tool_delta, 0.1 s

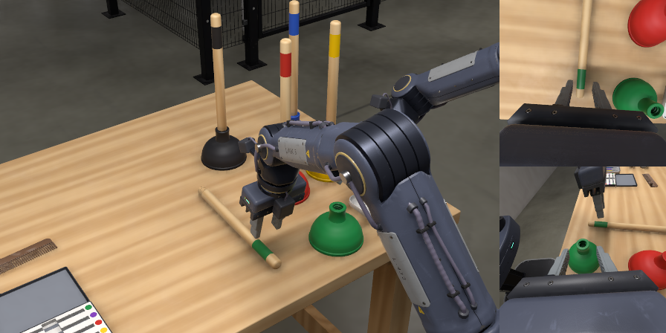R 182 757 1058, -59 54 -60, -72 -1 70, 52. L 10 792 976, -14 96 22, 84 0 54, 37. Camera 869, -2 56 83, 100 3 0

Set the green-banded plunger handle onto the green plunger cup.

R498500507500500500500 L500500507
